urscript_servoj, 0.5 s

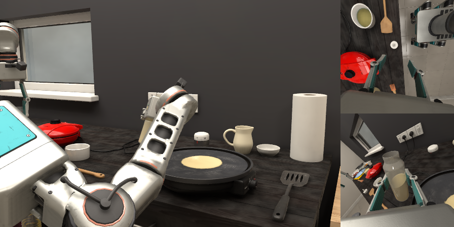R joints 10 58 11 109 -92 62 -35, 600 -383 179, 67 69 -27, 61 -72 -33, 48. L joints 102 29 -78 109 -123 130 108, 460 121 179, 0 0 -100, -95 31 0, 75. Torso joints 265. Camera -219 -922 355, 85 50 -16, 50 -86 -1
servoj([0.1783, 1.0051, 0.1865, 1.9052, -1.5998, 1.0812, -0.6169]) # right
rq_move(169) # right
servoj([1.7807, 0.5099, -1.3539, 1.9099, -2.1546, 2.2621, 1.8840]) # left
rq_move(122) # left
set_torso([0.265])

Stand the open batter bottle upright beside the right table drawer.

servoj([0.3917, 0.8316, -0.1895, 2.0684, -2.2580, 0.8842, -0.3219]) # right
rq_move(186) # right
servoj([1.7766, 0.5103, -1.3541, 1.9111, -2.1554, 2.2597, 1.8858]) # left
set_torso([0.266])
